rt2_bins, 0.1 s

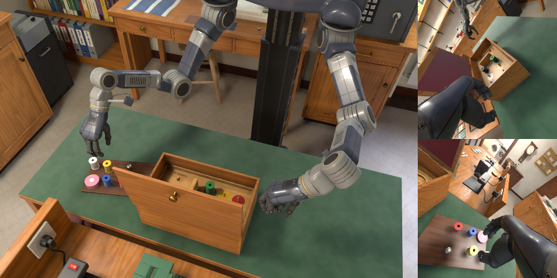R 624 -411 142, 0 0 -100, 100 2 0, 36, tips 15 21 124, 24 72 125, 7 72 126, -10 40 66, -21 39 59. L 656 204 187, 20 1 -98, -5 100 0, 30, tips 15 -24 124, 24 -70 126, 6 -69 125, -10 -40 66, -22 -39 60. Base. Camera 1179 239 1040, -61 -28 -75, -40 92 -2

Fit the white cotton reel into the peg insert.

0 129 116 122 129 127 123 158 128 128 128 128 128 128 128 128 128 128 128 128 128 128 128 128 128 128 128 128 128 175 128 128 128 128 128 128 128 128 128 128 128 128 128 128 128 128 128 128
